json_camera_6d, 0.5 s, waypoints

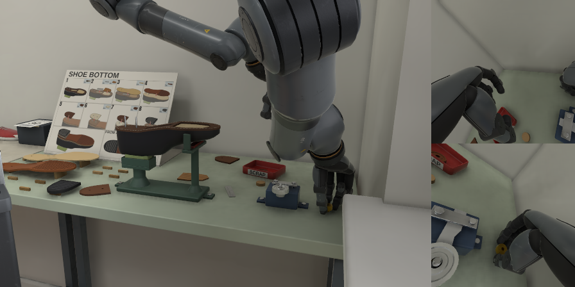R 239 131 787, 0 97 24, 65 -18 74, 18, tips 17 30 123, 25 64 125, 6 64 124, -13 40 66. L 159 -58 875, -1 97 25, -84 13 -53, 26, tips 17 -17 108, 27 -75 109, 6 -43 75, -13 -40 66. Camera 338, 1 -97 -25
{"right": {"position": [0.239, 0.131, 0.787], "rotation": [-0.760, -0.156, 0.631, 0.650, -0.181, 0.738], "gripper": 0.018, "thumb": [0.017, 0.030, 0.123], "index": [0.025, 0.064, 0.125], "middle": [0.006, 0.064, 0.124], "ring": [-0.013, 0.040, 0.066]}, "left": {"position": [0.159, -0.058, 0.875], "rotation": [0.548, 0.209, -0.810, -0.836, 0.130, -0.533], "gripper": 0.026, "thumb": [0.017, -0.017, 0.108], "index": [0.027, -0.075, 0.109], "middle": [0.006, -0.043, 0.075], "ring": [-0.013, -0.040, 0.066]}}

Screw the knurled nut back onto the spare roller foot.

{"right": {"position": [0.240, 0.107, 0.781], "rotation": [-0.780, -0.151, 0.607, 0.626, -0.188, 0.757], "gripper": 0.000, "thumb": [0.019, 0.051, 0.117], "index": [0.024, 0.052, 0.122], "middle": [0.006, 0.054, 0.122], "ring": [-0.013, 0.040, 0.061]}, "left": {"position": [0.159, -0.058, 0.876], "rotation": [0.548, 0.209, -0.810, -0.836, 0.129, -0.533], "gripper": 0.026, "thumb": [0.017, -0.017, 0.108], "index": [0.026, -0.075, 0.109], "middle": [0.006, -0.043, 0.075], "ring": [-0.013, -0.041, 0.066]}}
